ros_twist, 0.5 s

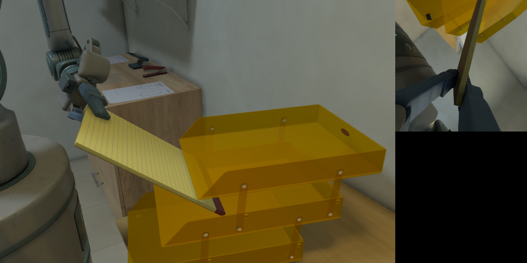R 248 49 296, 8 -97 -24, 58 -15 80, 7. Camera 143 -607 546, 40 82 -42, 89 -46 -4

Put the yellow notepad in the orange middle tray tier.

twist: {linear: {x: 0.040, y: -0.014, z: -0.184}, angular: {x: -0.20, y: -0.66, z: 0.01}}
gripper: {position: 0.000}
